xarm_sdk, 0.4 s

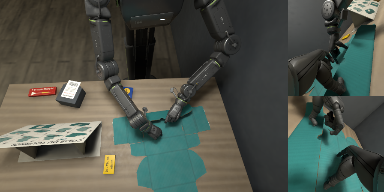R 546 -60 12, 0 0 -100, 58 81 0, 55, tips 11 -7 104, 13 85 105, 5 36 61, -8 34 54, -17 33 49. L 495 30 45, 24 -26 -94, -65 67 -35, 32, tips 14 -8 91, 13 -69 91, 5 -37 63, -8 -34 56, -18 -33 50. Base. Camera 675 -186 829, -41 13 -90, 23 97 4
right.set_servo_cartesian([546.4, -60.1, 12.2, -180.0, -0.1, 144.5])
right.set_gripper_position(584)
right.move_thumb(11.3, -7.1, 104.2)
right.move_index(12.6, 85.2, 105.1)
right.move_middle(5.0, 36.5, 61.0)
right.move_ring(-7.9, 33.8, 53.9)
right.move_little(-17.4, 33.2, 49.0)
left.set_servo_cartesian([495.1, 29.7, 44.8, -159.4, -0.6, -136.2])
left.set_gripper_position(337)
left.move_thumb(14.4, -8.2, 91.0)
left.move_index(12.8, -68.8, 91.4)
left.move_middle(5.2, -36.7, 62.6)
left.move_ring(-8.5, -33.6, 55.9)
left.move_little(-18.1, -32.8, 50.4)
base.move(0.0, 0.0, 0.0)

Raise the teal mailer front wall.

right.set_servo_cartesian([546.8, -61.2, -1.0, -179.8, -0.1, 144.4])
right.set_gripper_position(559)
right.move_thumb(12.4, -5.8, 105.0)
right.move_index(12.3, 84.1, 105.4)
right.move_middle(5.0, 36.5, 60.5)
right.move_ring(-7.9, 33.8, 54.3)
right.move_little(-17.2, 33.2, 49.2)
left.set_servo_cartesian([479.5, 30.1, 59.5, -156.9, 0.0, -140.9])
left.set_gripper_position(341)
left.move_thumb(6.4, -8.2, 90.5)
left.move_index(12.8, -69.8, 91.4)
left.move_middle(5.2, -36.7, 62.7)
left.move_ring(-8.7, -33.6, 56.2)
left.move_little(-17.6, -32.8, 50.8)
base.move(-0.1, 0.1, 0.0)
